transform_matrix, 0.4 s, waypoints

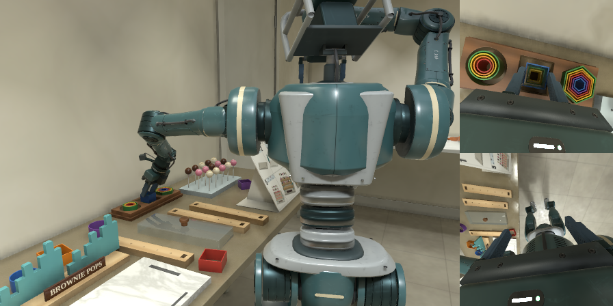R 288 2 501, 0 0 -100, 0 -100 0, 110. L 461 678 60, 17 50 -85, 94 -33 0, 45. Base. Camera -853 96 527, 96 17 -21, 17 -99 -2
right matrix: 1.000 0.000 0.000 0.288 0.000 -1.000 0.001 0.002 0.000 -0.001 -1.000 0.501; gripper: 0.110
left matrix: 0.280 0.945 0.172 0.461 0.803 -0.329 0.497 0.678 0.526 -0.001 -0.851 0.060; gripper: 0.045
base: 0.000 0.000 0.000

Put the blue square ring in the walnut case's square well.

left matrix: 0.281 0.944 0.172 0.460 0.803 -0.329 0.497 0.678 0.526 -0.002 -0.851 0.050; gripper: 0.041
